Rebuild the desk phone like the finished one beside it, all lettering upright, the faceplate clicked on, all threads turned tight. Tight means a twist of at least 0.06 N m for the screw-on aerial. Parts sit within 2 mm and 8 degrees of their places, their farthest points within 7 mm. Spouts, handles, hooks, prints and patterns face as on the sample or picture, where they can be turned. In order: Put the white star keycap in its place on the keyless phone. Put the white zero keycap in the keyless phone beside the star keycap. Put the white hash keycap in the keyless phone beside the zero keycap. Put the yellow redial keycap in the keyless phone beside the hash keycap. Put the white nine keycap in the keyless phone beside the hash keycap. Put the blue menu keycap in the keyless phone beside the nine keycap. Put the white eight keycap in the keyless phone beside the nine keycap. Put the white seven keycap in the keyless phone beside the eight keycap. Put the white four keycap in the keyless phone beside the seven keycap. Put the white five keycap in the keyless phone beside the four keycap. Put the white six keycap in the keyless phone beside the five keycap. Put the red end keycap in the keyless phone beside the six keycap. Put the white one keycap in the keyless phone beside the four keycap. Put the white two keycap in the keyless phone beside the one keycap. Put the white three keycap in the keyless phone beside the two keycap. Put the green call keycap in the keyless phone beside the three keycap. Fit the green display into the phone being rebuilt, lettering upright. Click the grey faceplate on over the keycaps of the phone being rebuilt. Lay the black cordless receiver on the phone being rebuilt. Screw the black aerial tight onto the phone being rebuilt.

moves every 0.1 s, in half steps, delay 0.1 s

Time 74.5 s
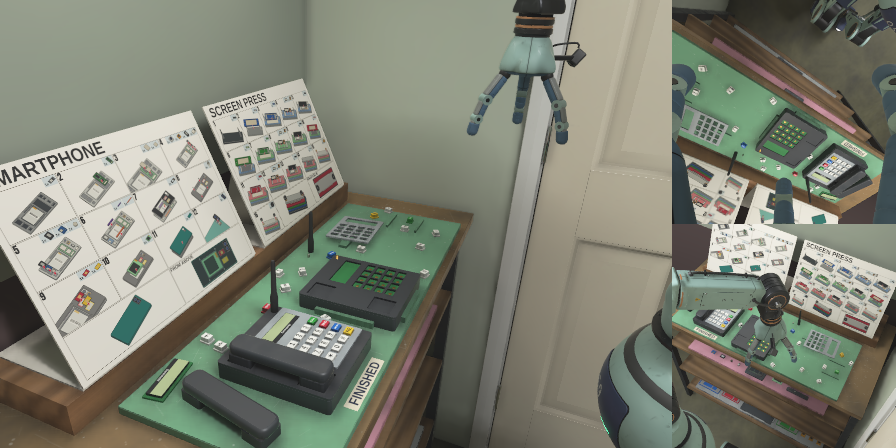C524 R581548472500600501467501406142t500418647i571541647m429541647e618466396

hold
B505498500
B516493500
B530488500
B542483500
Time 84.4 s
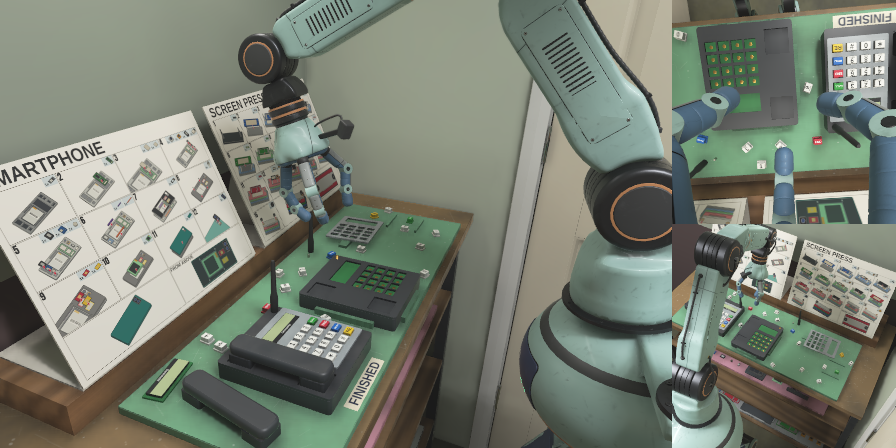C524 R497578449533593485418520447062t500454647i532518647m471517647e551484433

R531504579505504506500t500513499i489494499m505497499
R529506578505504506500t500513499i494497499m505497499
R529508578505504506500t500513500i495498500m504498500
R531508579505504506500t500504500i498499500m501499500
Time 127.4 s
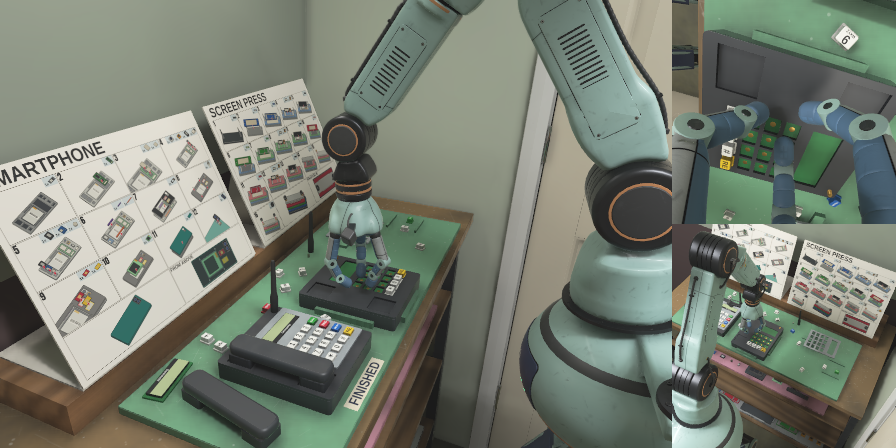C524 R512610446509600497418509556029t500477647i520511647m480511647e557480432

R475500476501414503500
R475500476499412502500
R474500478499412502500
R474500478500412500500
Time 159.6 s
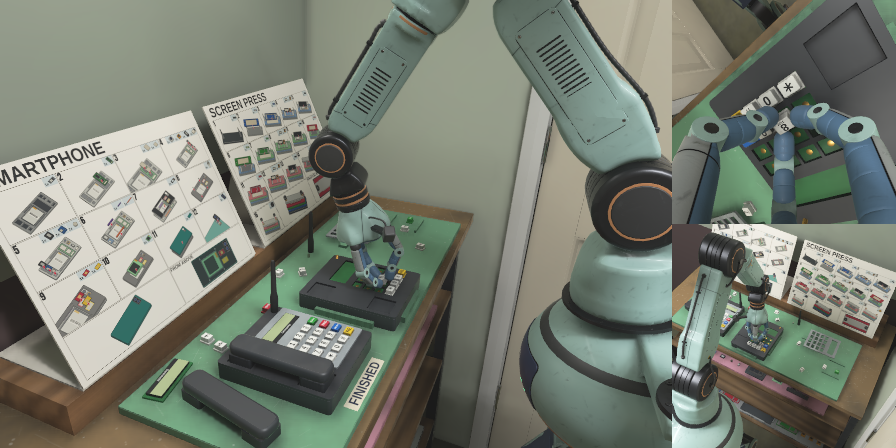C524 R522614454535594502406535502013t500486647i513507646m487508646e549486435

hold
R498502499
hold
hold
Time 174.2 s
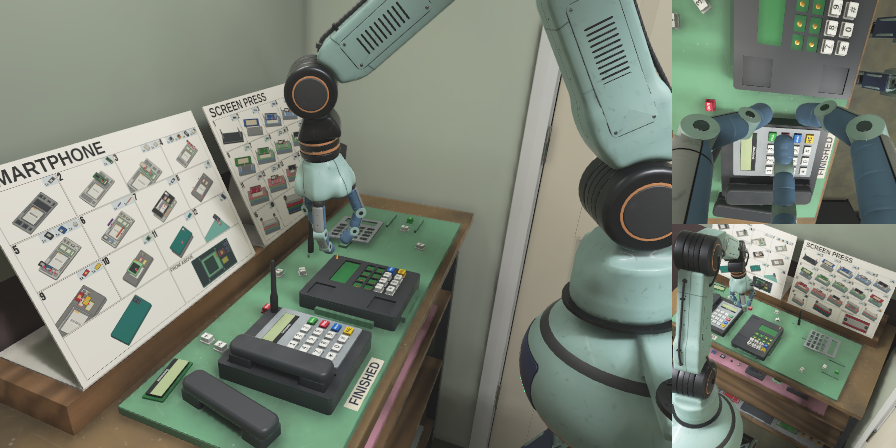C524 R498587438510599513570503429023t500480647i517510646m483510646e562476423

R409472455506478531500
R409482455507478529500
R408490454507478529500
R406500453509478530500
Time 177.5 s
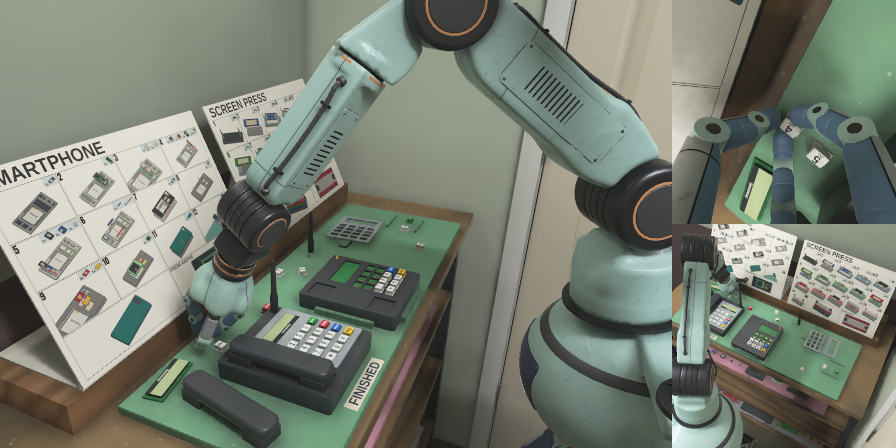C524 R450620419461590521579545458012t500488647i513507647m487506647e532500414

R499500502i497500499
R500490507m504500499
R503484514i496499499
R505498518
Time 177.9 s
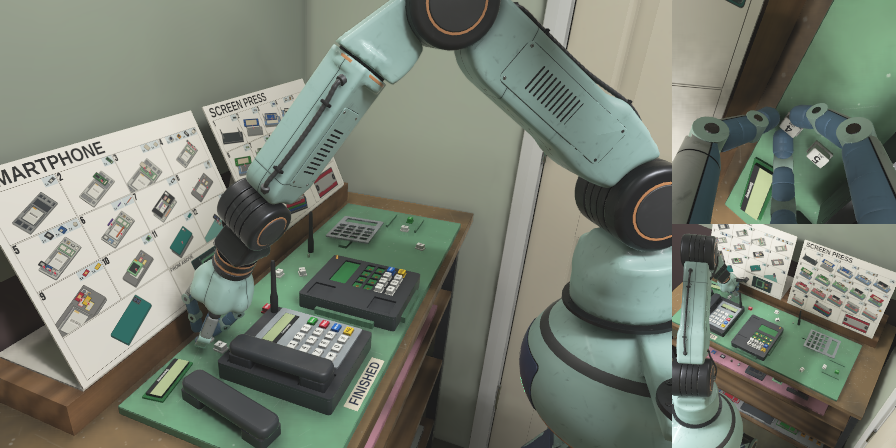C524 R450619420461590521579545458012t500487646i513507647m487507648e532499414

R504514515m504500498
R502514508
R501506503i495499498m505500498
hold
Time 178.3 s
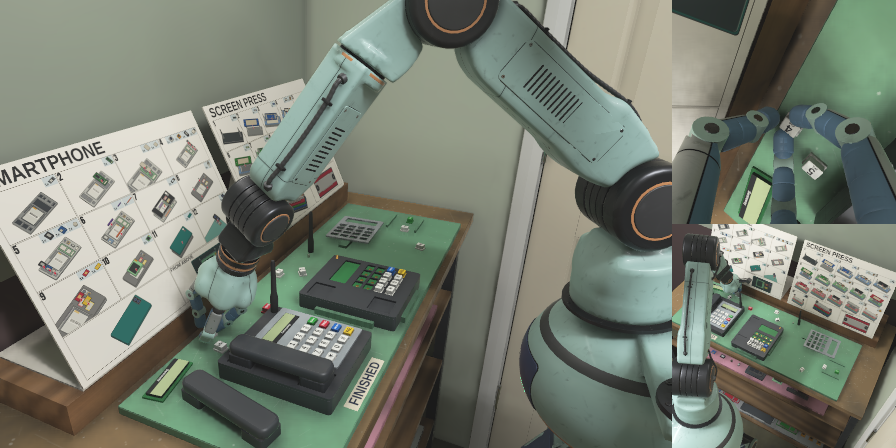C524 R450620423461590521579545458011t500487646i512506647m487507647e532500415

Ri495500498
Rt500494500i501503498m500503498
Ri502504498m499504498
Ri502504498
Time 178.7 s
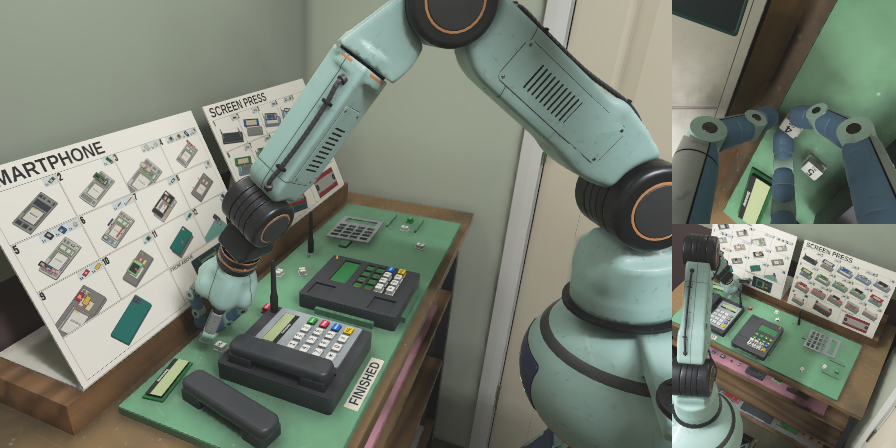C524 R451620423461590521579545458014t500484646i513507646m487507646e532500415

Ri502504499m498503499
Ri502503500
Ri502502501m498502501
Ri502501501m498500501
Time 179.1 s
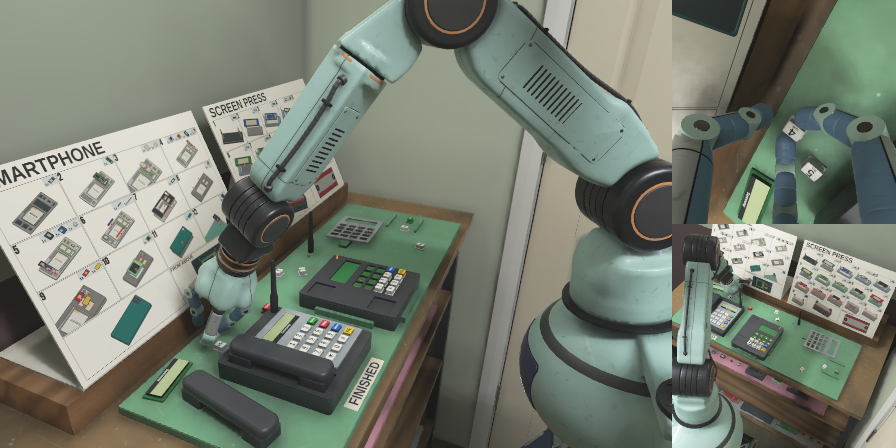C524 R451620423461590521579545458020t500481646i515510645m485510645e532500415

Ri503501502m498500502
Rm498499502
R500496500t500497500i505502502m495501502
R500478500i506502502m494501502
R502452504i504501501m497501501
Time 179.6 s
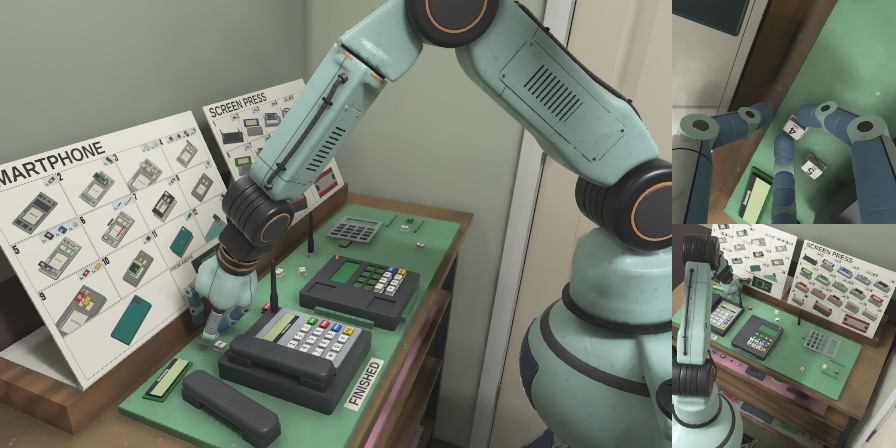C524 R451619423461590521579545458025t500480646i518511646m482510647e533499415

R516426518495500489500i500499500m499501500
R531412533491498477500m501500499
R543426546484496467500
R554450556479496459500
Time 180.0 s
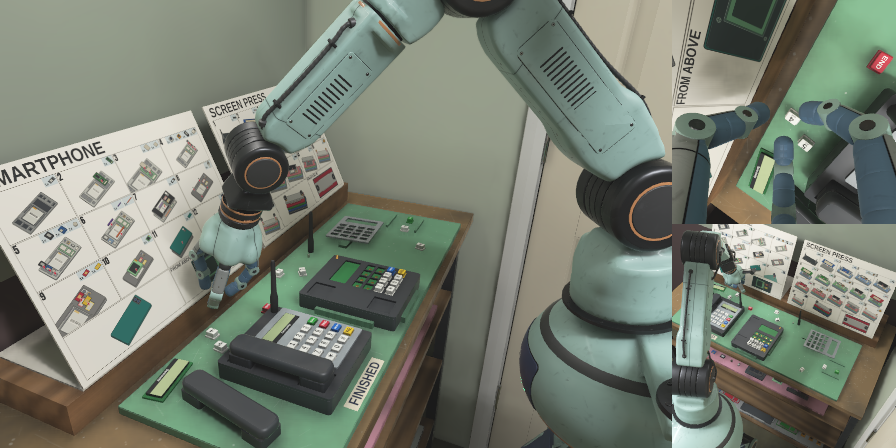C524 R456603428471594517584534457028t500478646i519511647m481511647e540491418

R558494557477496455500
R557536555478496458500
R538554540486496471500
R517552521493498486500
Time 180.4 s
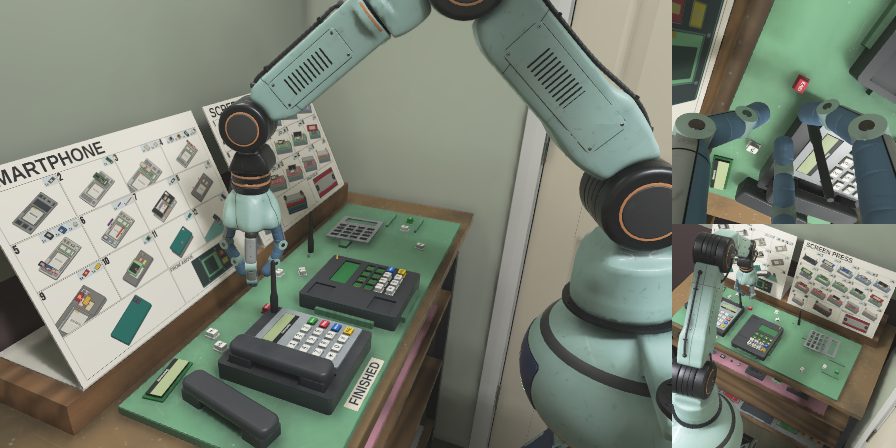C524 R469605440500600501590501457027t500478646i519511647m481510646e540492427

R507532507497500493500
hold
hold
R499514502500498500500
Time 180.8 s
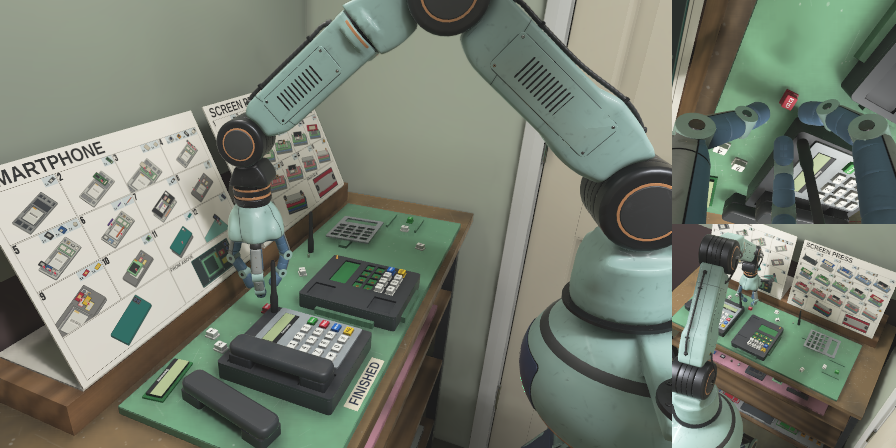C524 R470610441504600499591495458027t500478646i519511647m481510646e536497430

R495530504500496500500
R494538505
R497538505502498501500
R499534502
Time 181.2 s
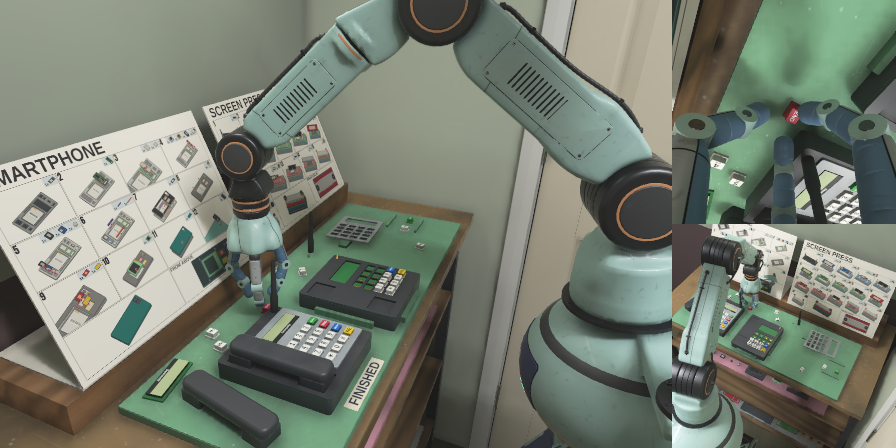C524 R469617442505600499591495460027t500478646i519511647m481510646e534500431

R499522502499498502500
R500512500
R500504500500500500500
hold
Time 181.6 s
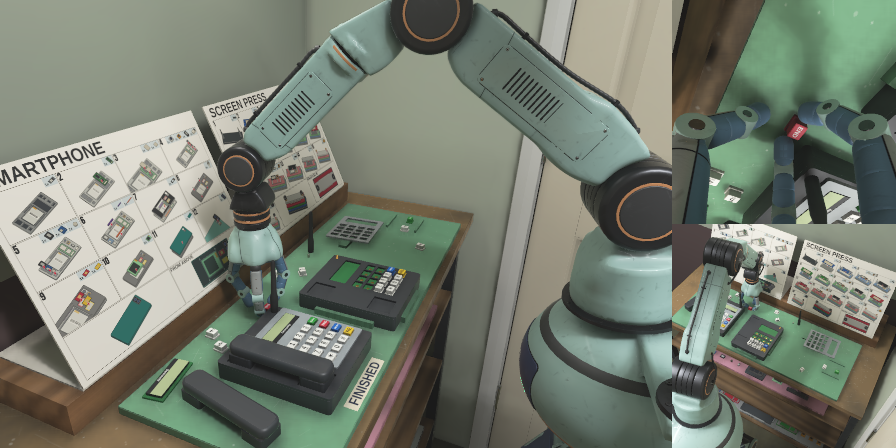C524 R469621442504600499592496461027t500478646i519511647m481510646e532503431

hold
Rt500504500i495497500m504498500
hold
Rt500504500i495497500m504498500
Ri499499499m501500500
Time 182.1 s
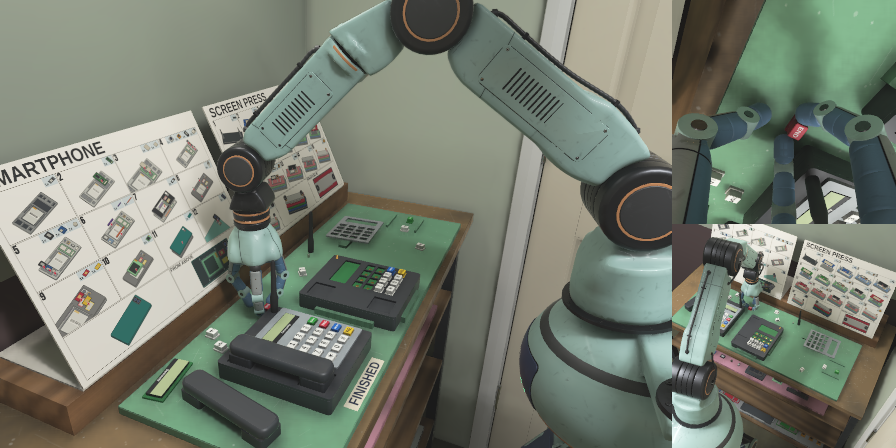C524 R469621442504600499592496460022t500480646i516509647m484509646e531503431

Rt500502499i497498498m502499499
Rt500501499
Rt500502499i496499499m503498499
Rm503499499
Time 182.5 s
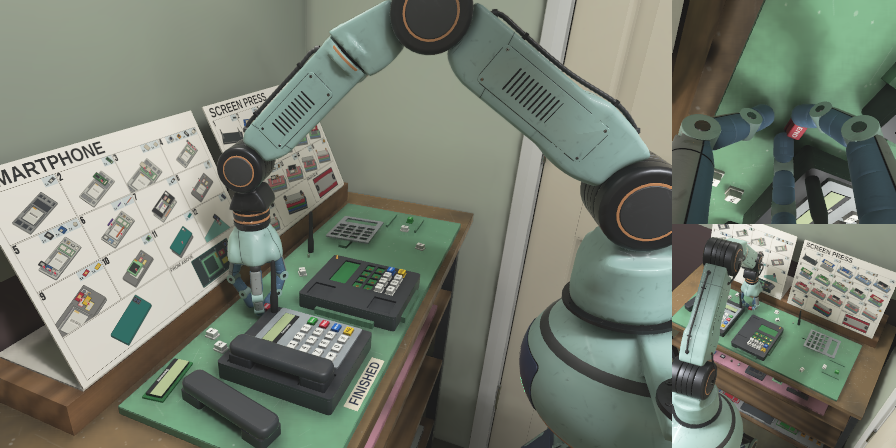C524 R469621442504600499592496461018t500482646i515507646m485508646e531503431

hold
hold
hold
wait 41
R502492501500508500500
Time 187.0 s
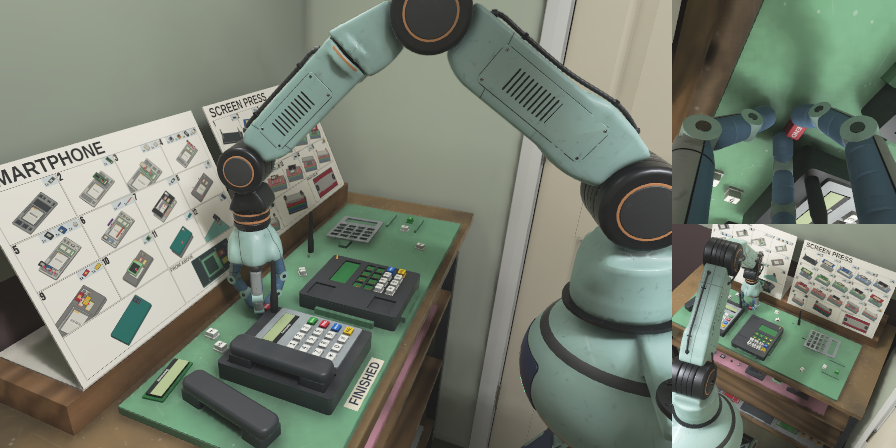C524 R469621442504600499592496460017t500484645i514507646m485508646e531503431

R502484504500518500500
R504486508500530500500
R506494509500542500500
R506498509500546500500
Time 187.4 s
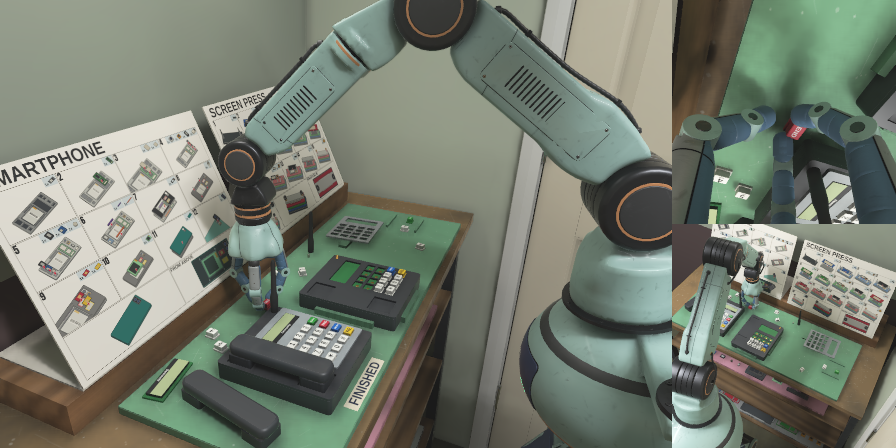C524 R470619443504600498586496449017t500484645i514507646m485508646e533501432

R505498511500548500500
R505500511500548500500
R505500511500548500500
R505502511500548500500
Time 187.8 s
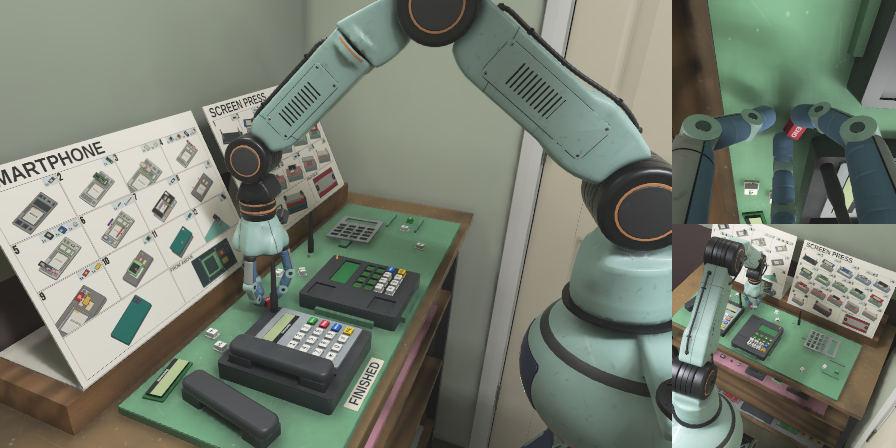C524 R471618445503600497562496421017t500484645i514507646m485508646e534500433

R506504509500544500500
R505510506500534500500
R504516505500522500500
R502514504
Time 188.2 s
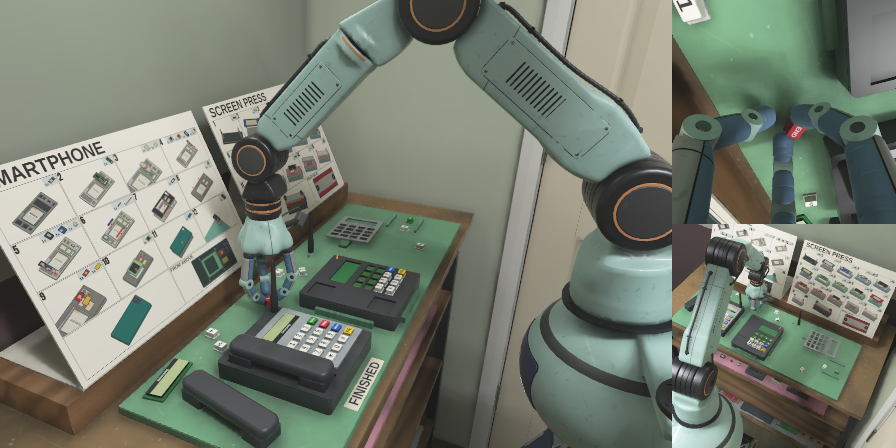C524 R472619447501600496533496406017t500484645i514507646m485508646e534500434

R499504502500502500500
R500500500
Ri497499499
R500500500
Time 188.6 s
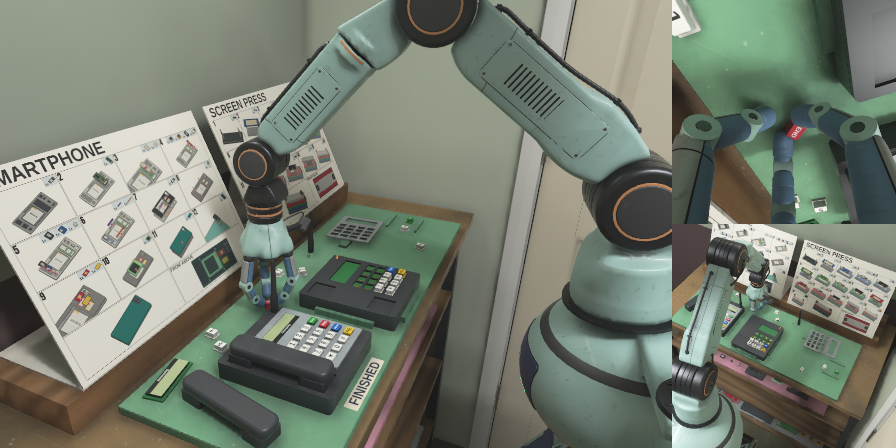C524 R472621447501600496529496404017t500484645i514507646m485508646e534501435

Rt500499500i499500499m501500499
Rt500497501i502502500m499502500
Rt500495501i504504500m497503500
hold
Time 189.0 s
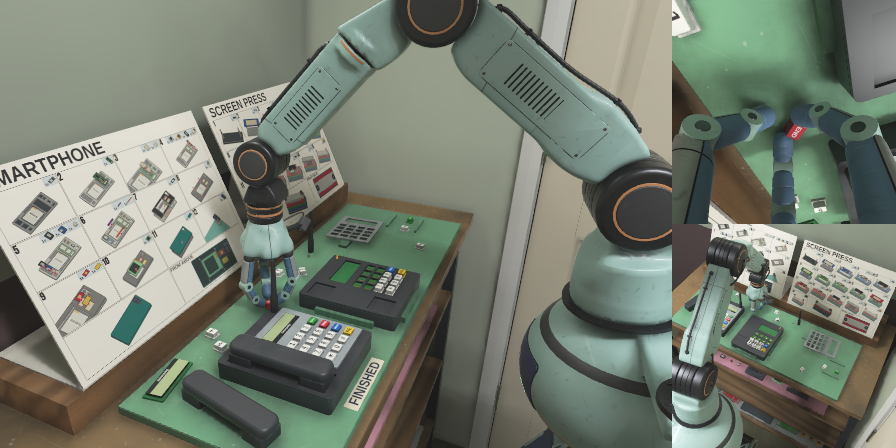C524 R472621447501600496529496404018t500483646i515507646m484508646e534501435

Rt500496501
Rt500497501
Rt500497501
hold
Rt500497501
hold
R500498500t500498501
R497478498t500501500i498498499m502499499
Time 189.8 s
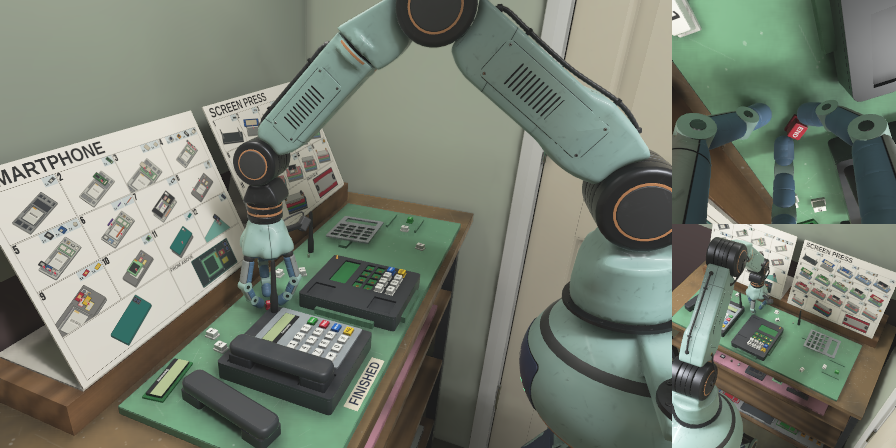C524 R472621447501600496529496404026t500480646i518511646m482510646e534501435

R486456493500502500500
R448448470503506499500
R413454443504508501500t500499500i501501501m498501501
R411470418504510501500t500501500i499500500m501500500
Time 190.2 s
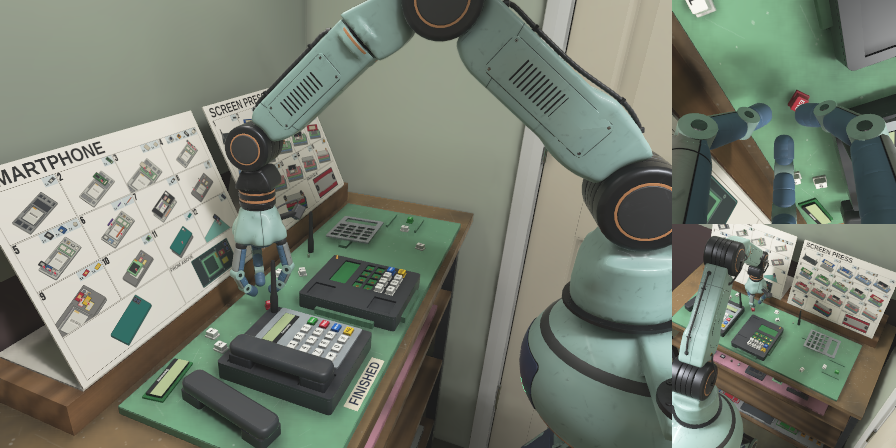C524 R467613445501600497527497404023t500480646i517509646m483510645e535499432

R432484405504512501500
R464500415503512502500
R488512439503508502500t500499500i501500500m499500500
R499510470t500499501i501501501m499500501
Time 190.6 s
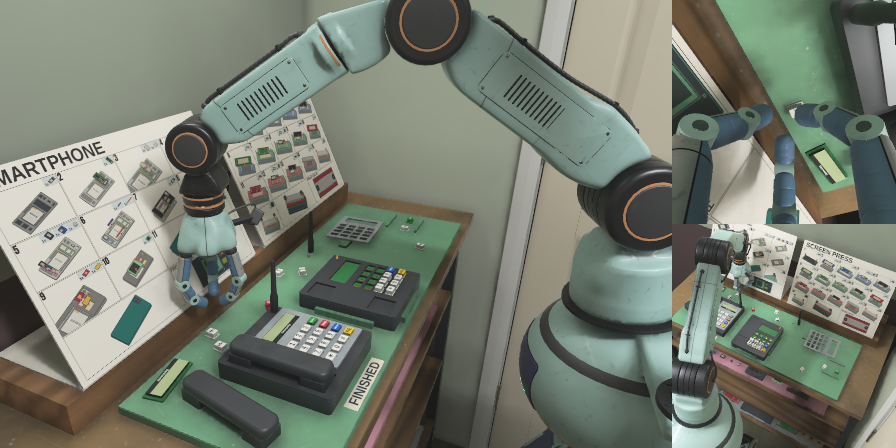C524 R452609426500600500519500402022t500481646i516509646m484510646e528505422

hold
hold
hold
R500512500
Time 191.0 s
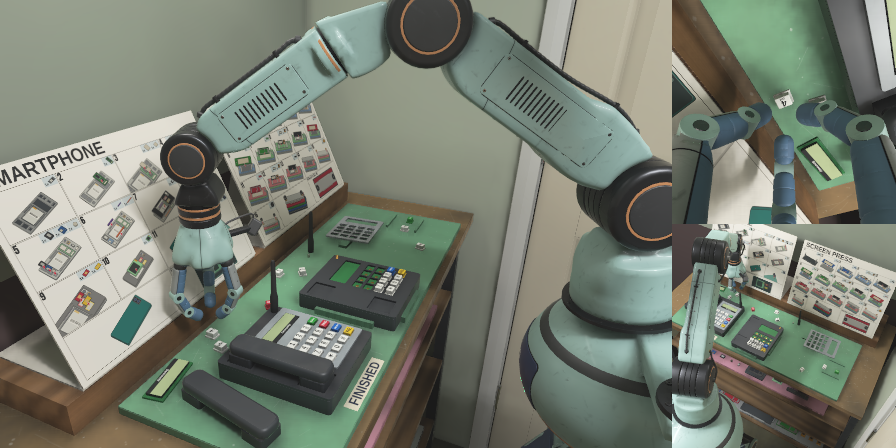C524 R452610422500600501517501402024t500480647i517510647m483510647e528506420

R500526500
R501536503
R501540503
R500534500
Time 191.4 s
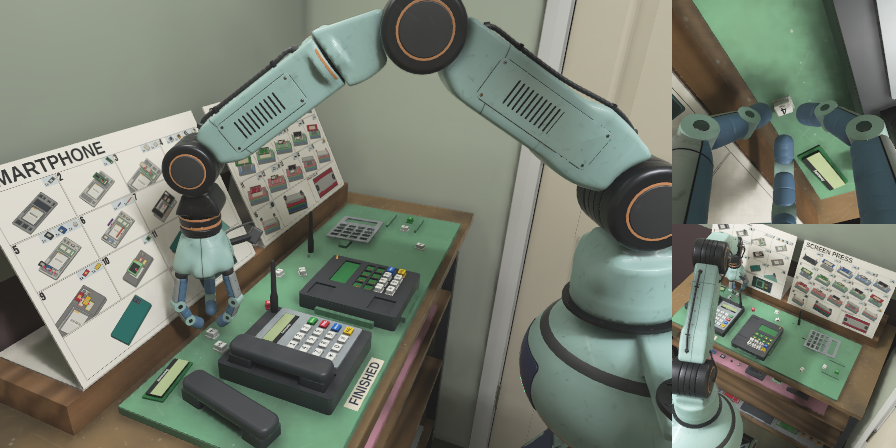C524 R452615422500600501518501402024t500480647i517510647m483510647e526508421

R500524500
R500512500
hold
hold
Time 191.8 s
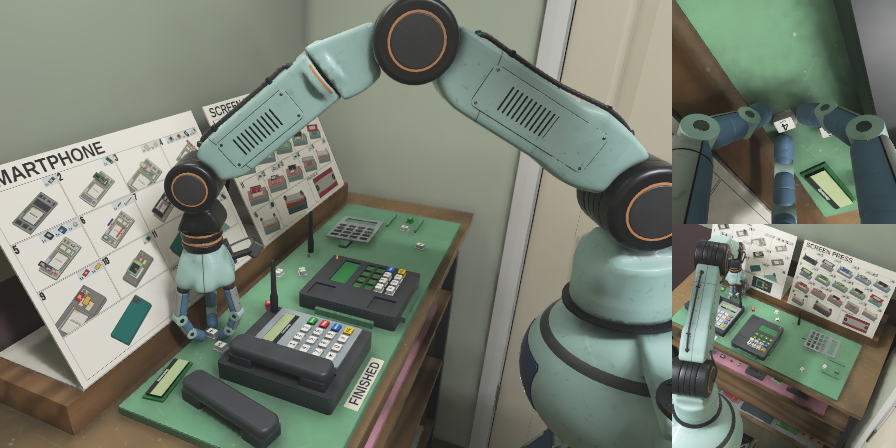C524 R452621422500600501518501402024t500480647i517510647m483510647e525511421

hold
Rt500506500i495497500m504498500
hold
Rt500506500i495497500m504497500
Rt500506500i495497500m505497500
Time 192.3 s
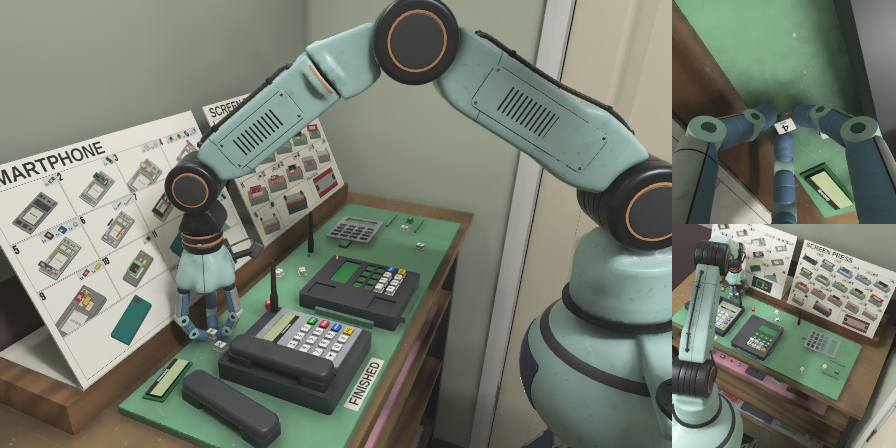C524 R452621422500600501518501402016t500485647i514508647m486508647e525511421

Rt500502499i499499499m501499499
Rt500503498i497498498m503498498
hold
hold
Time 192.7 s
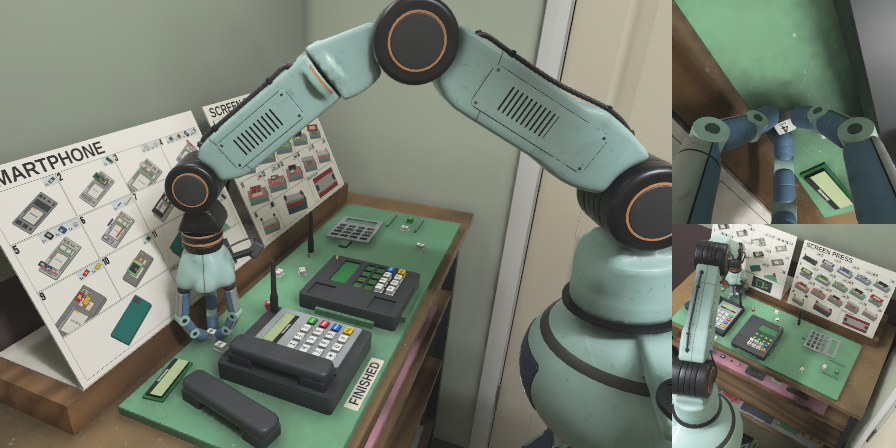C524 R452621422500600501518501402013t500486647i513507647m486508647e525511421

hold
R500484500
R500462500500502500500
R505430503500506500500
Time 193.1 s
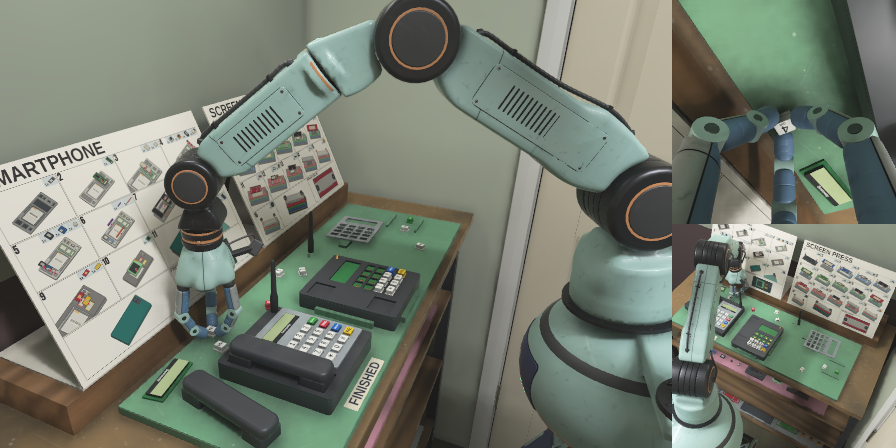C524 R452618422500600501517501402013t500486647i512507647m486508647e525510421

R513408509501514498500
R529408522502530494500
R542420531502546489500
R549432538502554489500
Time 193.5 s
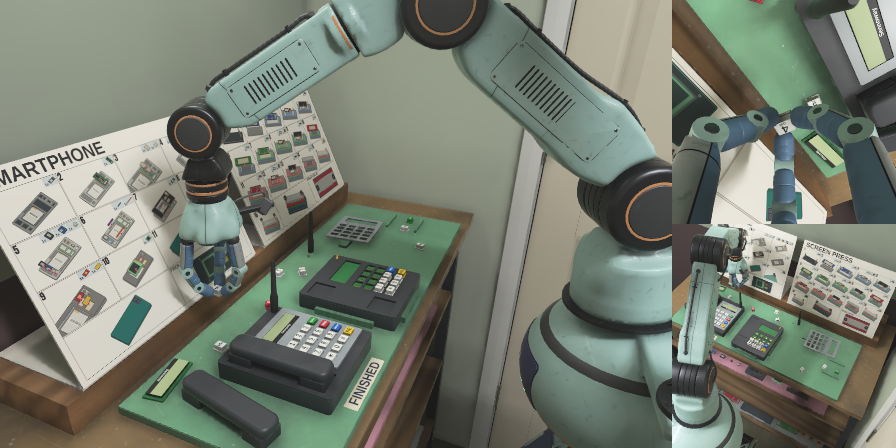C524 R457600426502600502500502400013t500486647i512507647m486508647e532500421

R553444539505558489500
R559454541506560487500
R565464539508560488500
R573476538508560488500
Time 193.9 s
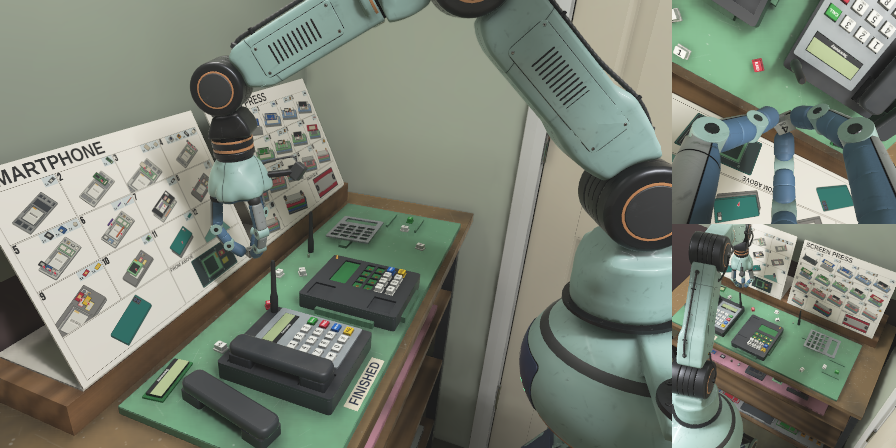C524 R470588435511599502457506410013t500486647i512507647m486508647e541492425

R577490536511558488500
R581504534511556488500
R583516530512554489500
R585526529512552489500
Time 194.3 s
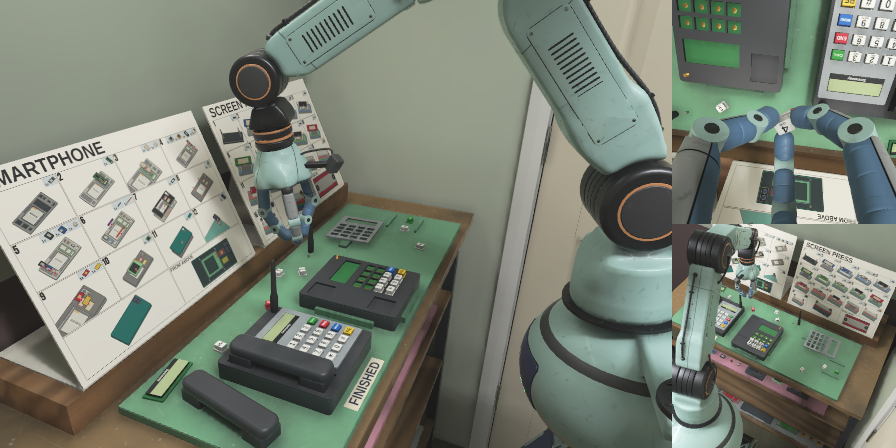C524 R488587442519598503424517438013t500486647i512507647m486508647e549485427

R587534528514550490500
R587538528514548490500
R583544527513546492500
R567562522512538493500
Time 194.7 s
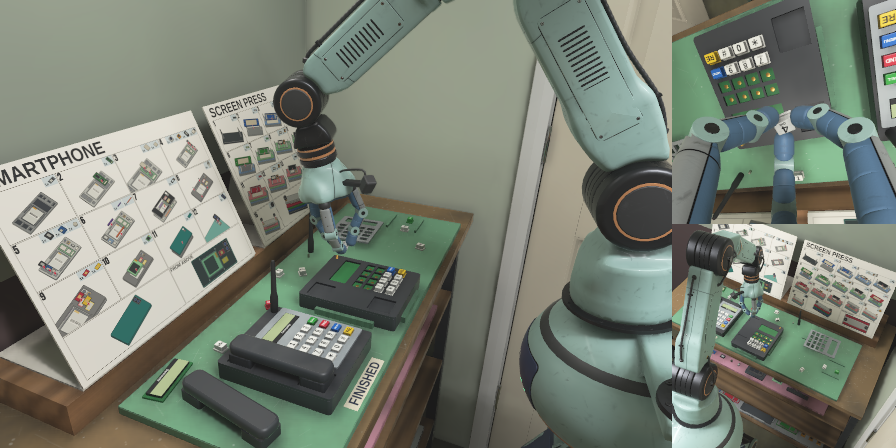C524 R507595449527596504408527472013t500486647i512507647m486508647e555481429

R550576515509528494500
R526570508505514496500
R508550503503504499500
R501526498
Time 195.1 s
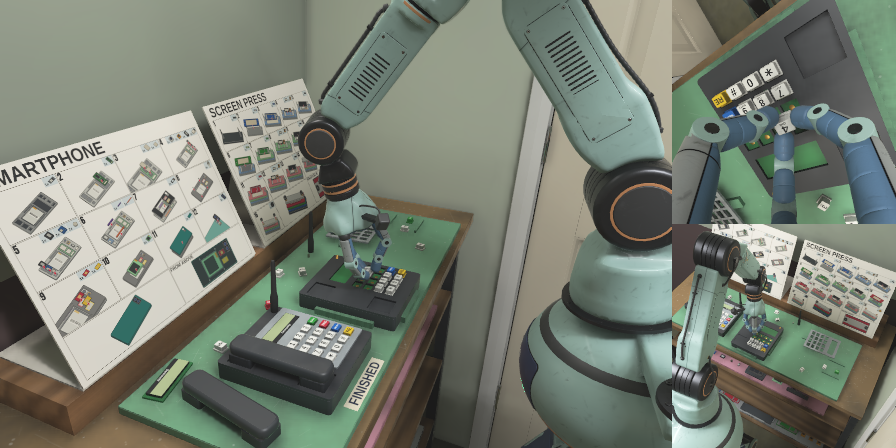C524 R516609452530595504405531490013t500486647i512507647m486508647e552484432

R498508499
hold
R500500500
R500500500498500499500
R503504499495498494500
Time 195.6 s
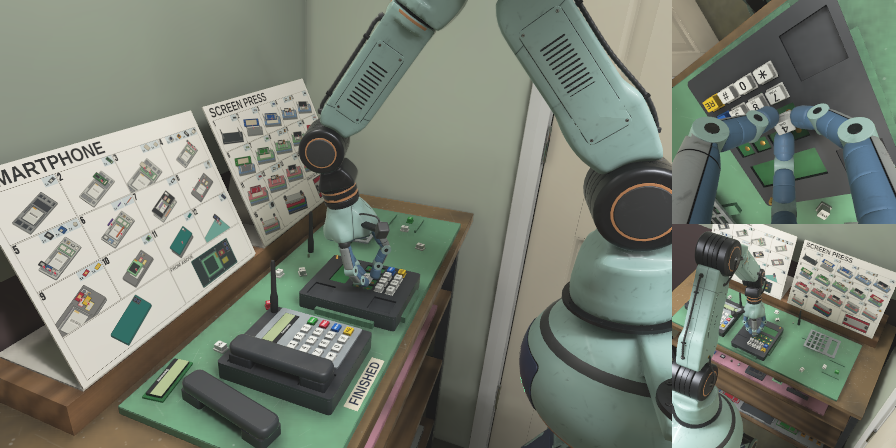C524 R516611452530595504405530491013t500486647i512507647m486508647e550485433

R503510499491498492500
R500510500495500494500
R500510500t500502499i496499498
R496506499
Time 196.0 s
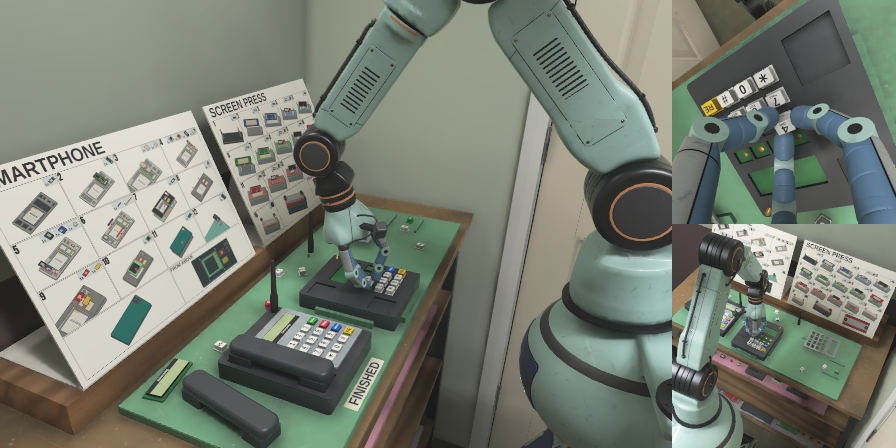C524 R516613451535594500407534488013t500486647i512507647m486508647e547488434

R494502498
R494502498
Ri498499499m503500499
hold
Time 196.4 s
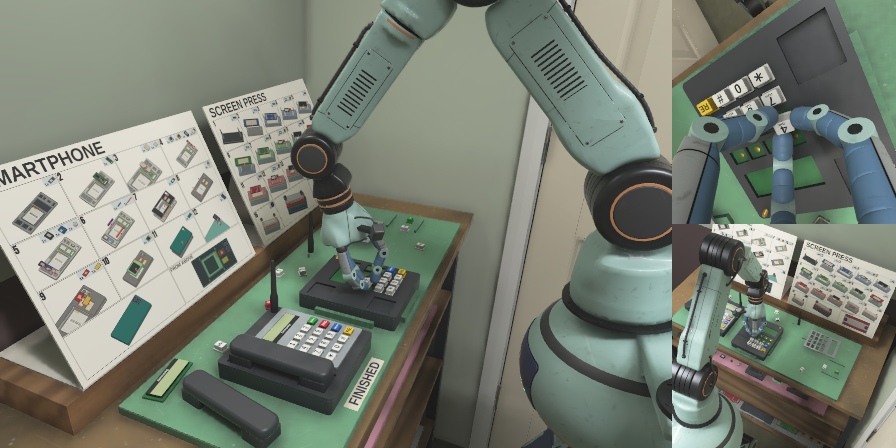C524 R515614451535594500407534489013t500486647i512507646m486507646e546489434

hold
Rt500501500i499500500m502499500
Rt500499500i499500500m500499500
Rt500498500i502501500m498501500
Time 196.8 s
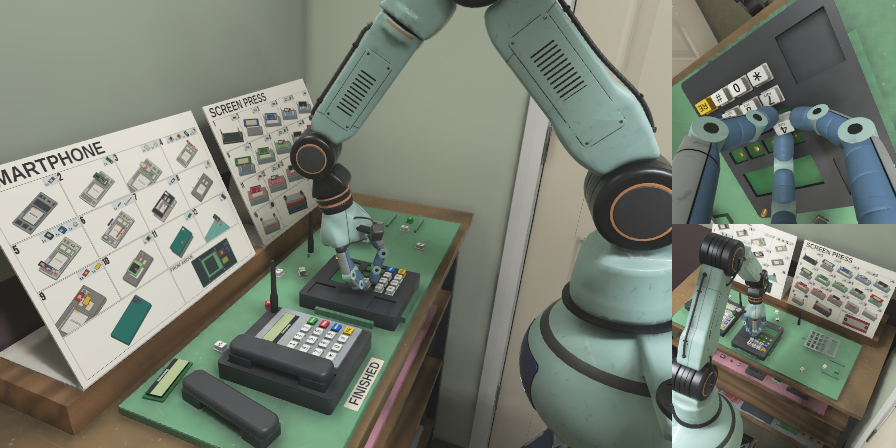C524 R515614451535594500407534489013t500486647i512507646m486507646e546489434

Rt500496500i504502500m496502500
Rt500496500i504503500m496502500
Rm498501500
Ri503502501
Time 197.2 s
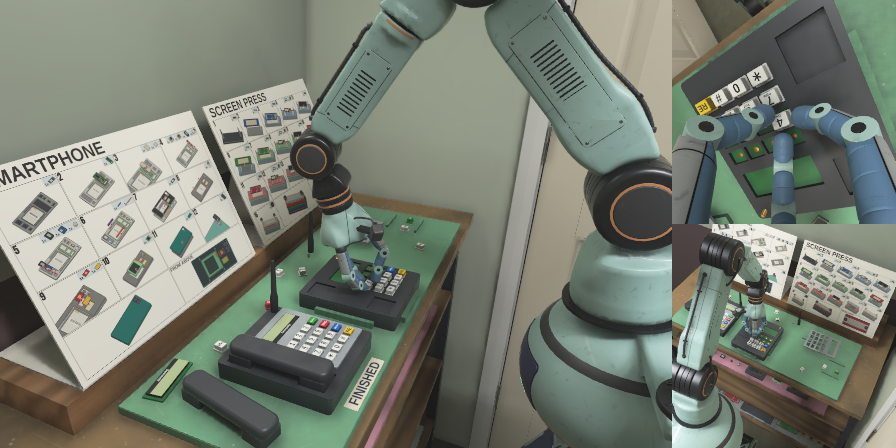C524 R515614451535594500407534489019t500482647i514508646m483509646e546489434

Ri503502501
hold
Ri503502501
hold
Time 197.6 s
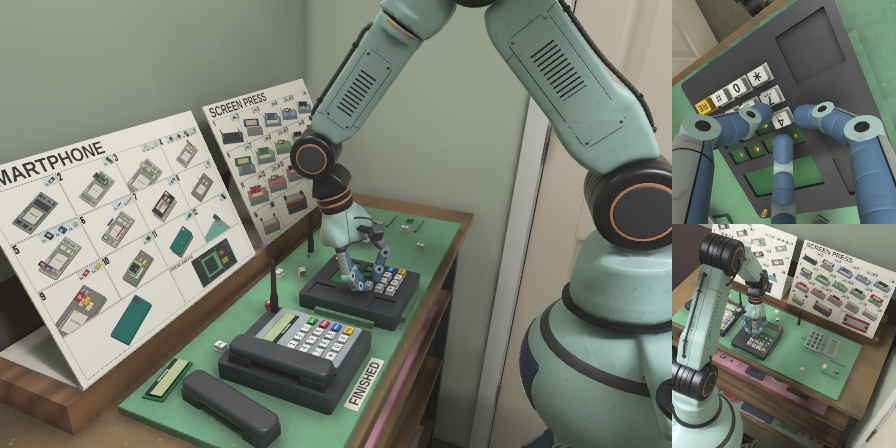C524 R515614451535594500407534489022t500481647i516509646m483509646e546489434

Ri503503501
hold
R500490500
R500468500
R488440492499496502500t500499499i500500501
R469416479497492505500i499499500m500501500
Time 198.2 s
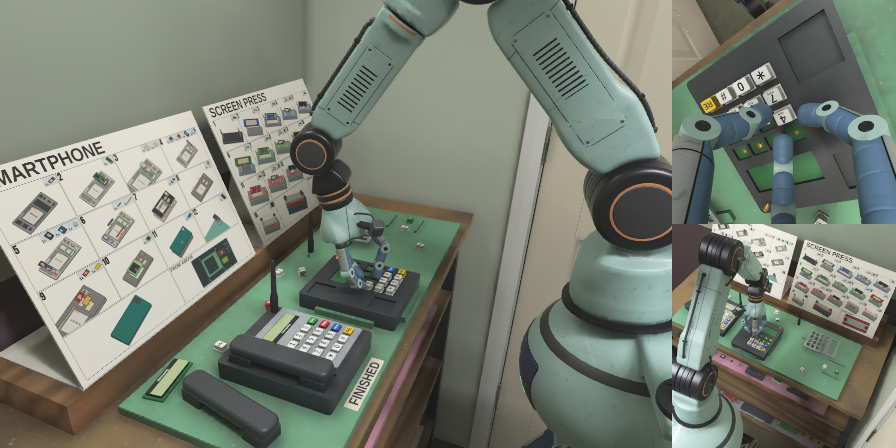C524 R515610451535594500407534489024t500481647i518512647m483509646e548487434

R445412463496490509500i499498500
R426426452495486514500
R412440445494482515500
R405448440494480515500t500501500
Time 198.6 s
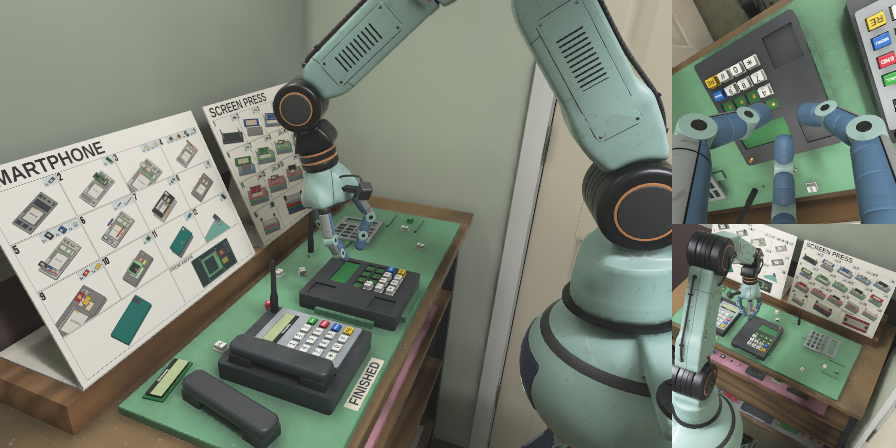C524 R504593444528596501406527480024t500480646i517510647m483510646e554481428

R404458439496480517500
R403468436496480519500
R403480436496480519500
R400494437496478519500
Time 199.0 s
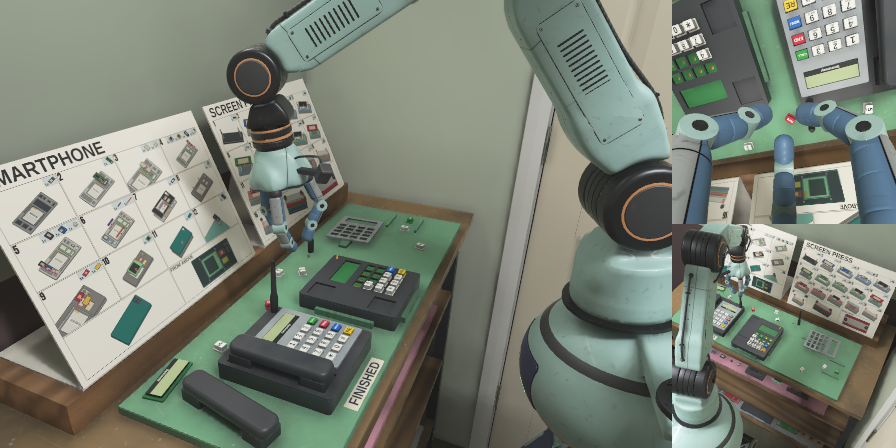C524 R483583430515599501407515465023t500480646i517510647m483510646e550483423

R405518440498480518500
R415552447499482516500
R437586462498486513500
R467610480499494509500
